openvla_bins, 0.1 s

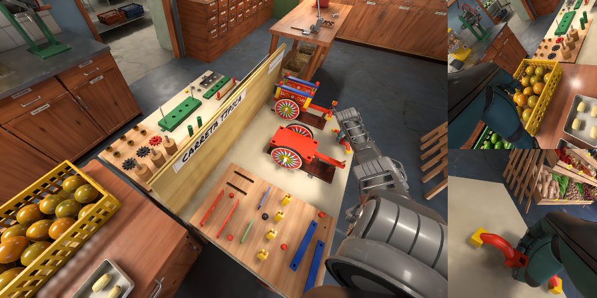R 652 -50 924, -1 58 81, 99 -8 7, 18, tips 15 30 124, 23 64 125, 6 63 125, -10 41 58. L -463 309 101, 0 58 82, 33 77 -55, 96, tips 15 12 123, 21 -106 124, 4 -106 125, -13 -107 122. Base. Head -48 55. Camera 1603, 0 -58 -81

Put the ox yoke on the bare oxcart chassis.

124 128 116 128 116 111 9 128 128 128 128 128 128 128 128 128 128 129 127 128 128 128 128 128 128 255 128 128 128 128 128 128 128 128 128 128 128 128 128 128 128 128 128
